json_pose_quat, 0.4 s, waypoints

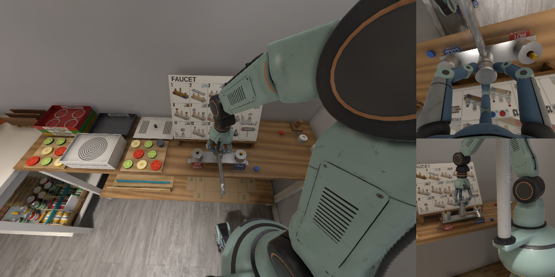R 358 114 140, -1 0 -100, 78 63 -1, 32, tips 0 -24 146, 21 12 146, -20 12 146. Base. Camera 42 202 689, 56 -7 -82, -12 -99 0
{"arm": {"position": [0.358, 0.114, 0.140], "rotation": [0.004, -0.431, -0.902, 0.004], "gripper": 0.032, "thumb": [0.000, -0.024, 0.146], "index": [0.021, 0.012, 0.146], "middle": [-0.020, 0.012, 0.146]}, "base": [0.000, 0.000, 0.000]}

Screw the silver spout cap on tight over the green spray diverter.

{"arm": {"position": [0.358, 0.114, 0.141], "rotation": [0.003, -0.773, -0.635, 0.005], "gripper": 0.018, "thumb": [0.000, -0.004, 0.137], "index": [-0.005, -0.002, 0.131], "middle": [0.004, -0.003, 0.132]}}
